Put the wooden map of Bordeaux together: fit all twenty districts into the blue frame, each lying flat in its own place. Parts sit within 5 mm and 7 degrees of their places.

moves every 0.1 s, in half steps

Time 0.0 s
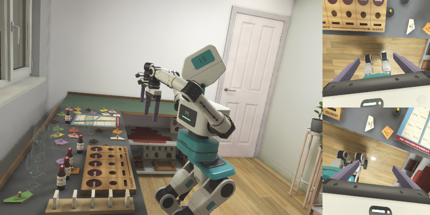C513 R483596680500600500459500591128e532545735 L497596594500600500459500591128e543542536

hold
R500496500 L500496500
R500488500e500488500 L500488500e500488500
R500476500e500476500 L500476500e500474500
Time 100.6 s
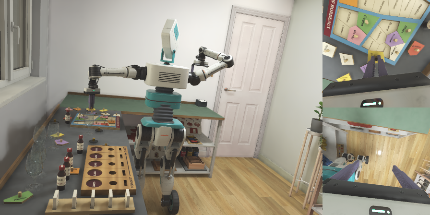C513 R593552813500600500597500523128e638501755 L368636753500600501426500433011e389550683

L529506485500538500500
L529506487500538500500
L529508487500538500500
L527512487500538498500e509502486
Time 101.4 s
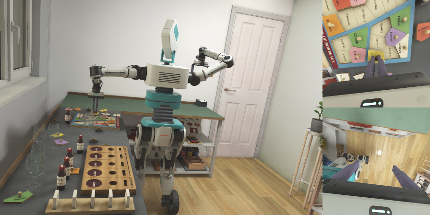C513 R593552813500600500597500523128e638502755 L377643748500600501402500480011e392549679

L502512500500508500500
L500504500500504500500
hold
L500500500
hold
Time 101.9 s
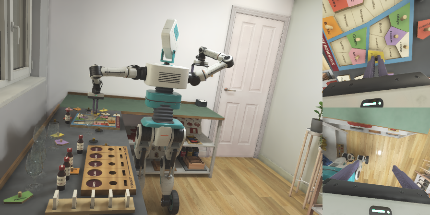C513 R593552813500600500597500523128e638502755 L377644748500600501402500483011e391549680

hold
L498504498498498502500
L498508496
L498512496
L500514498
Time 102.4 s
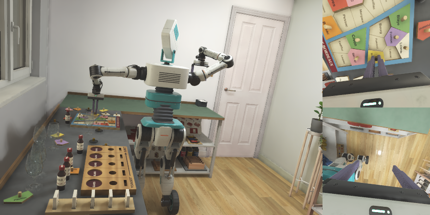C513 R593552813500600500597500523128e638502755 L377646748499600500402499482011e391548680

L502512504
L504508506
L504506502
L502506500500500500520
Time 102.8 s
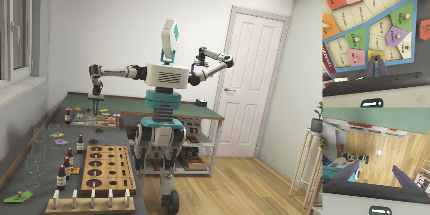C513 R593552813500600500597500523128e638502755 L377648748499600500402499482011e390548682

L500504500
hold
hold
hold
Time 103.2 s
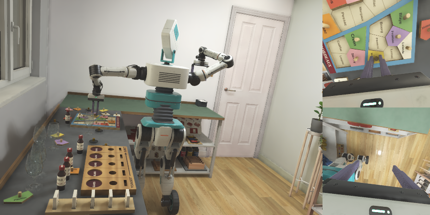C513 R593552813500600500597500523128e638502755 L377648748500600500402499482031e390548682

hold
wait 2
L500496500502498500500
L500488502502492500500
L498472504504484500500
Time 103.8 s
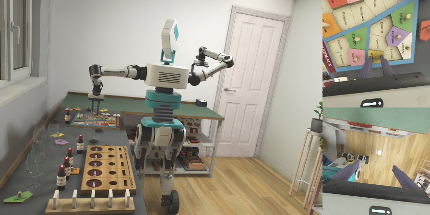C513 R593552813500600500597500523128e638502755 L377647749499600500402499479031e390548681

L490460507506474500500e513506481
L473462523506468502500e502510498
L454468542506464502500e487508521
L437476557508462502500e476502543
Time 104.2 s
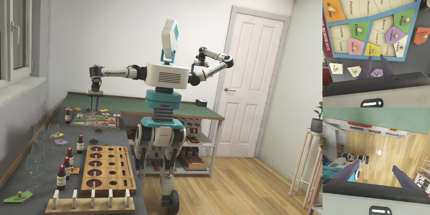C513 R593552813500600500597500523128e638502755 L371639754498600505409500458031e391550681

L429482566508462504500e471500555
L424486568508462506500
L424488568506462506500
L424494568506464506500
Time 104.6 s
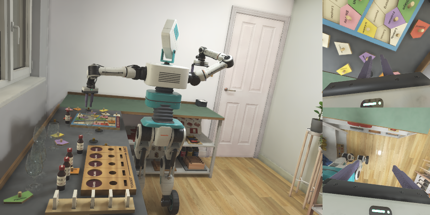C513 R593552813500600500597500523128e638501755 L355636768493599508426500433031e384549694

L424502568506464506500
L423510566506462508500
L425512566506462508500
L425514566506462508500
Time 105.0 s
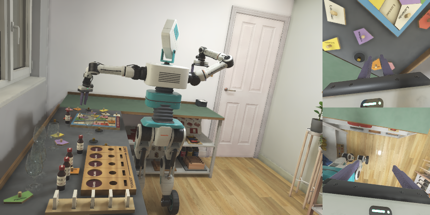C513 R593552813500600500597500523128e638502755 L338637783486599509448500415031e380546713

L429516562505464510500
L443522551503466510500
L458524536502470508500
L477520517502480506500
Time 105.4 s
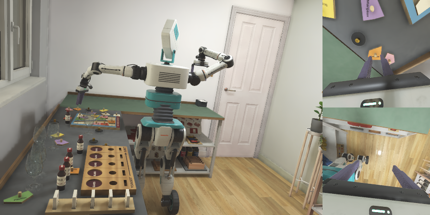C513 R593552813500600500597500523128e638502755 L326641794478597507471500404031e380548732

L492512504502490504500
hold
L500502502
hold
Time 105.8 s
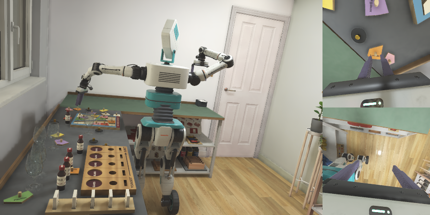C513 R593552813500600500597500523128e638501755 L325643795476597506476500403031e380548734

L500500500
hold
hold
L500510500
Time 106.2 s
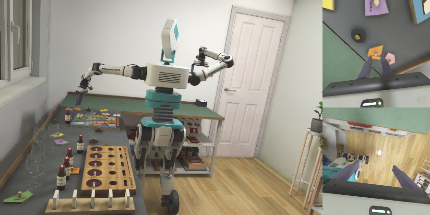C513 R593552813500600500597500523128e638501755 L325643795476597506476500403031e380548734

L502522502
L502530502e503504518
L500530500
L498522500
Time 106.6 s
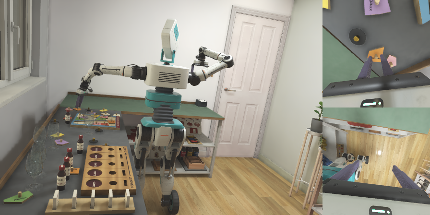C513 R593552813500600500597500523128e638502755 L325648795476597506475500403031e381549737

L500516498
hold
L500502500
L500500500500500500469
hold
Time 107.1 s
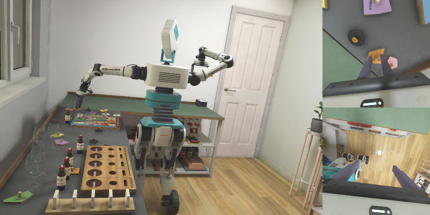C513 R593552813500600500597500523128e638502755 L325650795476597506476500403031e381551738

hold
hold
hold
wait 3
L500498500500502500500
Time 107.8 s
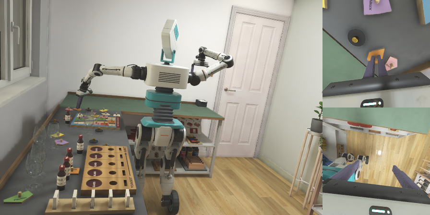C513 R593552813500600500597500523128e638502755 L325650795476597506476500403011e381550738

L500492500500506500500
L500476500500514500500
L500460500500522500500
L504452498500530500500
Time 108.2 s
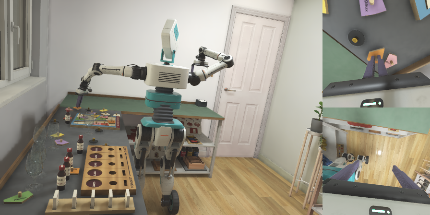C513 R593552813500600500597500523128e638502755 L325646795477597509466500406011e380548734

L506452494500534498500
L511462485500536498500
L515476477500538500500
L520486471500540500500
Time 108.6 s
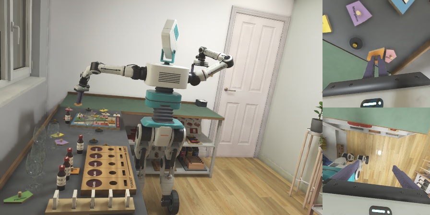C513 R593552813500600500597500523128e638502755 L327637792480597515442500419011e379546723

L524490469500538500500
L524494467500538500500
L524494469500538500500
L524494469498538498500
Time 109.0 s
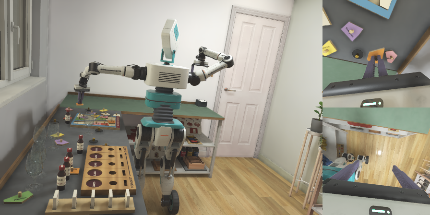C513 R593552813500600500597500523128e638502755 L332636785485597520420500439011e380546711

L524494467498540500500
L524494467500540500500
L524494467500538498500
L524494467500538498500
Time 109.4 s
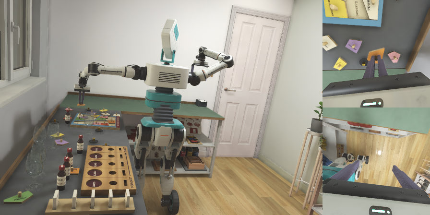C513 R593552813500600500597500523128e638502755 L337634778491597523406500465011e382547702

L524494467500538500500
L524494467500538500500
L524496467500540500500e512512471
L524500467500540500500
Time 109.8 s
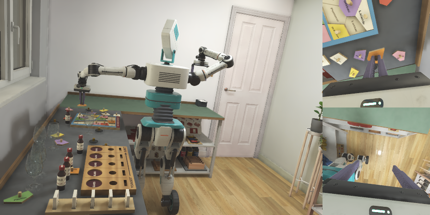C513 R593552813500600500597500523128e638501755 L343633771498597525400500495011e384548694

L524504467500538500500
L524506465498538498500
L524506467498540498500
L524506467500540500500
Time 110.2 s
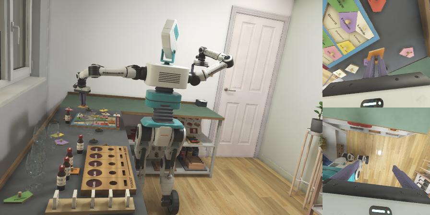C513 R593552813500600500597500523128e638502755 L348634764506597524403500524011e386549689

L524506467500538500500
L524506465500538500500
L524508467500538500500e511508481
L524508467500538500500e509508484
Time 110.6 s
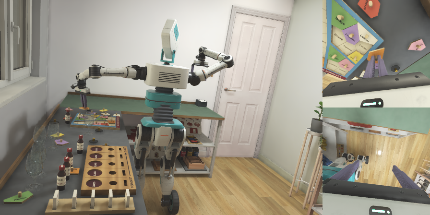C513 R593552813500600500597500523128e638502755 L353635756512597521414499551011e389550684

L524506467498540498500e509506486
L524506467498540498500e509502486
L522508467500538500500
L522512469500538500500
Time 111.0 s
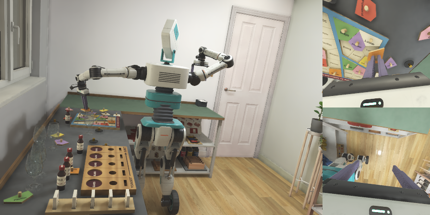C513 R593552813500600500597500523128e638501755 L358637749518597516433500574011e391551681

L517516475500538500500
L511522483500532500500
L507526490500526500500
L502520496500516500500
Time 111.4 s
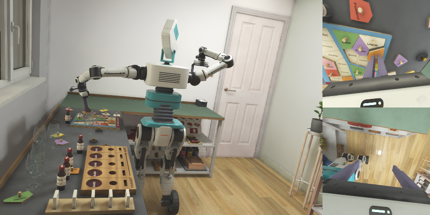C513 R593552813500600500597500523128e638501755 L361642745522597512453500588011e390551682

L500510500500508500500
L500504500
hold
hold
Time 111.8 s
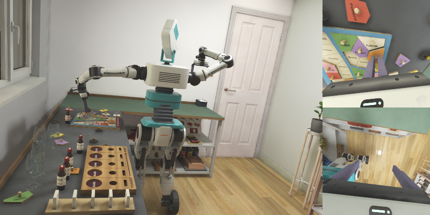C513 R593552813500600500597500523128e638501755 L361643745522597511456500590011e390550683

hold
hold
L498500500508500494500
L498502500516502491500
L498506500512500493500
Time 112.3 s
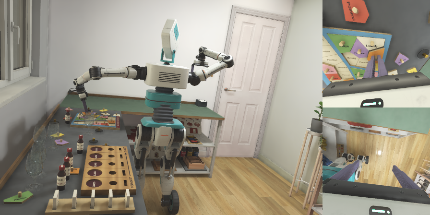C513 R593552813500600500597500523128e638501755 L361643745526595518457495590011e390551682

L498508500
L498506498
L498504494
L498504496496500504500e500504500
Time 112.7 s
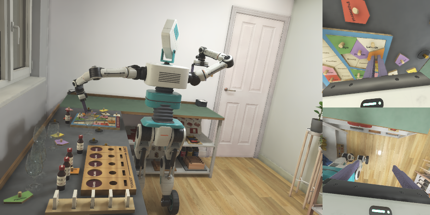C513 R593552813500600500597500523128e638501755 L361645744527595518456495590011e390552682

L500504500492500506500
L500508502488500507500
L500510502488500505500
L500508502
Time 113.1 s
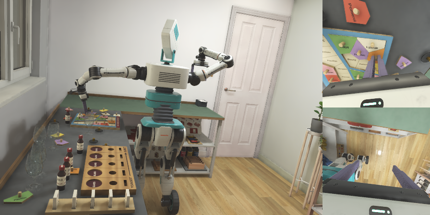C513 R593552813500600500597500523128e638501755 L361646745522597510457501590011e389551684

L502508500
L502504500500500500500
hold
hold
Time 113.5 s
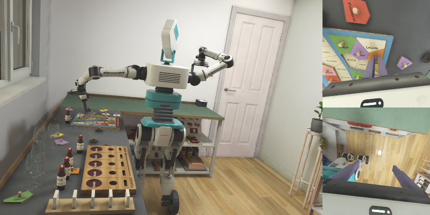C513 R593552813500600500597500523128e638501755 L361647745522597510457501590011e389551684

L500500500500500500520
hold
hold
hold
hold
